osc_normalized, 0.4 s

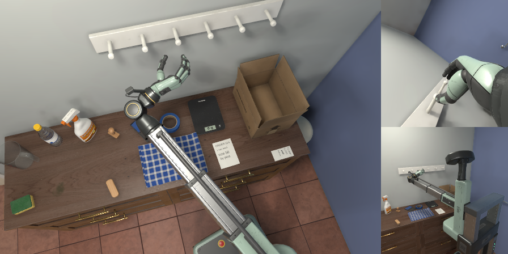R 885 -17 1418, 75 -63 17, -65 -71 27, 54, tips 15 12 124, 21 81 126, 4 81 125, -13 82 122. Camera 339 214 2218, 33 -18 -93, -48 -88 0

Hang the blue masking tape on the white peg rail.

[-0.006, 0.011, -0.037, -0.021, 0.034, 0.015, -0.05, -0.001, 0.021, 0.000, 0.000, -0.017, 0.000, 0.000, -0.022, 0.000, 0.000, -0.016, 0.000]
